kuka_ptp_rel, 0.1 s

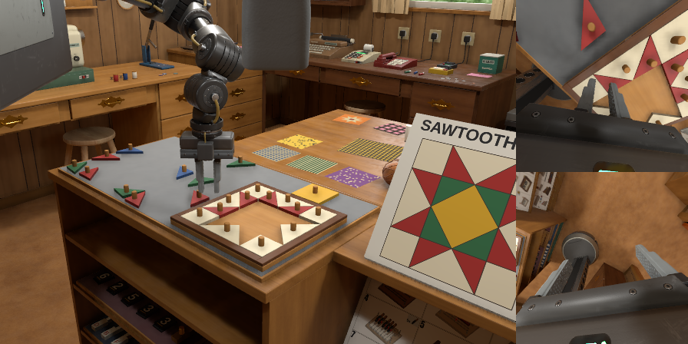R joints -17 138 23 112 -67 40 138, 426 -435 1301, 0 0 -100, 0 -100 0, 110. L joints 63 57 -98 123 -71 -29 59, 336 345 883, 0 0 -100, 100 -6 0, 23. Torso joints 864. Base. Camera 416 -657 1318, 3 93 -37, 100 -3 0

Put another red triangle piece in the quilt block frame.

R: PTP_REL {A1 -0.09, A2 -0.04, A3 -0.10, A4 -0.16, A5 0.01, A6 -0.02, A7 -0.19}
L: PTP_REL {A1 -1.66, A2 3.21, A3 -0.14, A4 1.78, A5 1.69, A6 -1.35, A7 -0.94}
L: GRIP(32.3)
